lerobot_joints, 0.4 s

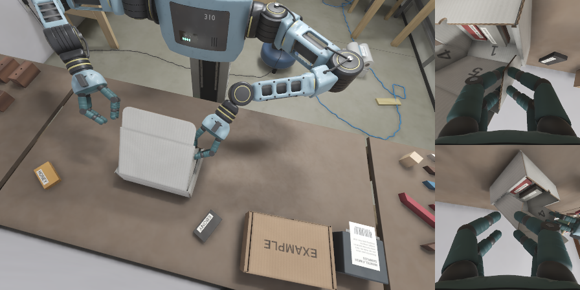R joints 102 84 -96 130 -89 45 103, 484 -200 984, 57 51 -65, -60 80 10, 20, tips 18 -18 131, 19 18 131, -19 18 131, -19 -18 131. L joints 89 59 -97 129 -145 46 172, 523 83 937, 72 -43 -54, 33 90 -27, 0, tips 19 6 128, 19 -6 131, -19 -8 132, -19 4 129. Torso joints 607. Base. Camera 758 163 1489, -45 -4 -89, -19 98 6
{"right_j1.pos": 102.0, "right_j2.pos": 84.1, "right_j3.pos": -95.7, "right_j4.pos": 129.5, "right_j5.pos": -89.1, "right_j6.pos": 44.9, "right_j7.pos": 102.8, "right_grip.pos": 18, "right_thumb_x.pos": 18.3, "right_thumb_y.pos": -18.0, "right_thumb_z.pos": 131.3, "right_index_x.pos": 18.6, "right_index_y.pos": 18.3, "right_index_z.pos": 131.0, "right_middle_x.pos": -18.6, "right_middle_y.pos": 18.1, "right_middle_z.pos": 131.2, "right_ring_x.pos": -18.6, "right_ring_y.pos": -18.4, "right_ring_z.pos": 131.0, "left_j1.pos": 89.0, "left_j2.pos": 58.5, "left_j3.pos": -96.9, "left_j4.pos": 129.2, "left_j5.pos": -144.5, "left_j6.pos": 46.2, "left_j7.pos": 172.2, "left_grip.pos": 0, "left_thumb_x.pos": 18.7, "left_thumb_y.pos": 6.1, "left_thumb_z.pos": 128.3, "left_index_x.pos": 18.6, "left_index_y.pos": -5.9, "left_index_z.pos": 130.8, "left_middle_x.pos": -18.6, "left_middle_y.pos": -7.8, "left_middle_z.pos": 132.0, "left_ring_x.pos": -18.6, "left_ring_y.pos": 4.1, "left_ring_z.pos": 129.3, "t1.pos": 606.9, "forward.pos": 0.0, "left.pos": 0.0, "turn_left.pos": 0.0}

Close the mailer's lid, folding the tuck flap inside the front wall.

{"right_j1.pos": 115.8, "right_j2.pos": 64.2, "right_j3.pos": -90.1, "right_j4.pos": 119.3, "right_j5.pos": -80.6, "right_j6.pos": 83.4, "right_j7.pos": 73.1, "right_grip.pos": 18, "right_thumb_x.pos": 18.3, "right_thumb_y.pos": -17.9, "right_thumb_z.pos": 131.4, "right_index_x.pos": 18.6, "right_index_y.pos": 18.2, "right_index_z.pos": 131.0, "right_middle_x.pos": -18.6, "right_middle_y.pos": 18.2, "right_middle_z.pos": 131.4, "right_ring_x.pos": -18.6, "right_ring_y.pos": -18.3, "right_ring_z.pos": 131.1, "left_j1.pos": 88.4, "left_j2.pos": 58.6, "left_j3.pos": -97.0, "left_j4.pos": 129.1, "left_j5.pos": -145.5, "left_j6.pos": 45.7, "left_j7.pos": 172.7, "left_grip.pos": 0, "left_thumb_x.pos": 19.2, "left_thumb_y.pos": -14.9, "left_thumb_z.pos": 116.3, "left_index_x.pos": 18.6, "left_index_y.pos": 33.1, "left_index_z.pos": 95.8, "left_middle_x.pos": -18.6, "left_middle_y.pos": 35.2, "left_middle_z.pos": 93.0, "left_ring_x.pos": -18.6, "left_ring_y.pos": -29.3, "left_ring_z.pos": 103.3, "t1.pos": 608.9, "forward.pos": -0.1, "left.pos": 0.1, "turn_left.pos": 0.0}
